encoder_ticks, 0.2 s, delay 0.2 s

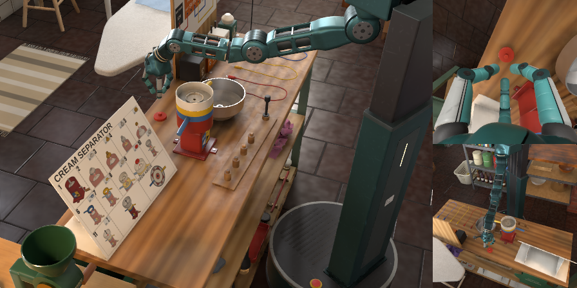R joints -41 64 32 -10 -54 -166, 593 425 121, 4 2 -100, -87 -49 -5, 23, tips 0 -20 152, 17 10 153, -17 10 152. Torso joints 620. Base. Camera -805 1340 1290, 58 -49 -65, -64 -77 1
1581,2774,2417,1940,1428,161,23,0,-20,152,17,10,153,-17,10,152,620,0,0,2048

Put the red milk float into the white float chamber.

1581,2775,2421,1940,1424,160,24,0,-21,152,17,10,152,-17,10,152,573,0,0,2048
